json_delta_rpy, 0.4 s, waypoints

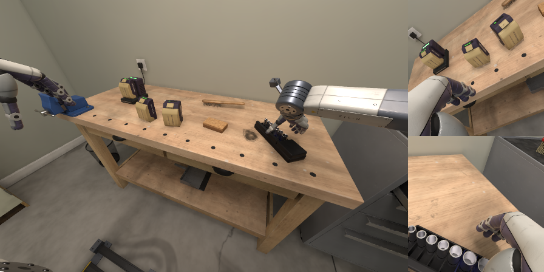R 650 -203 152, 31 16 -94, 46 -89 0, 96, tips 15 -13 123, 22 106 124, 4 106 126, -12 106 122, -28 105 102. L 352 457 317, 0 0 -100, -100 0 0, 96, tips 15 12 123, 21 -106 124, 4 -106 125, -13 -107 122, -28 -104 102. Base. Head 12 38. Camera 135 17 476, 77 16 -62, 20 -98 0

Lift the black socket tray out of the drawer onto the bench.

{"right": {"position": {"x": -29.1, "y": 9.1, "z": 78.5}, "rotation": {"roll": -0.1, "pitch": 0.1, "yaw": 0.0}, "thumb": {"thumb_x": 0.1, "thumb_y": 0.1, "thumb_z": 0.1}, "index": {"index_x": -1.0, "index_y": 0.0, "index_z": 0.0}, "middle": {"middle_x": 0.1, "middle_y": 0.7, "middle_z": -0.2}, "ring": {"ring_x": 0.0, "ring_y": 0.2, "ring_z": -0.1}, "little": {"little_x": 0.1, "little_y": -0.8, "little_z": 0.0}}, "left": {"position": {"x": -0.2, "y": 0.1, "z": 0.0}}, "base": {"forward": -0.1, "left": -0.2, "turn_left": 0.0}}
